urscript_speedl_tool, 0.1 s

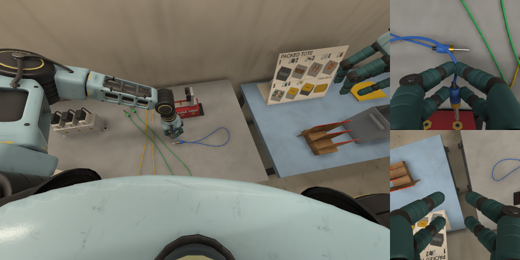R 383 241 238, 0 100 0, -100 0 7, 24, tips 19 -20 131, 19 20 131, -19 20 131, -19 -20 131. L -101 584 266, 2 100 -7, -98 0 -19, 0, tips 18 4 131, 19 -6 131, -19 -13 130, -19 12 130. Base. Camera 1510, 0 90 43, 100 0 0

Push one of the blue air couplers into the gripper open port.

speedl(in_tool([0.000, 0.000, 0.000, 0.00, 0.00, 0.00]), a=5) # right
rq_move(199) # right
set_thumb([0.000, 0.000, 0.000]) # right
set_index([0.000, 0.000, 0.000]) # right
set_middle([0.000, 0.000, 0.000]) # right
set_ring([0.000, 0.000, 0.000]) # right
speedl(in_tool([-0.051, 0.021, 0.045, -0.01, 0.01, 0.11]), a=5) # left
rq_move(255) # left
set_thumb([0.000, 0.000, 0.000]) # left
set_index([0.000, 0.000, 0.000]) # left
set_middle([0.000, 0.000, 0.000]) # left
set_ring([0.000, 0.000, 0.000]) # left
set_base([0.000, 0.000, 0.00])
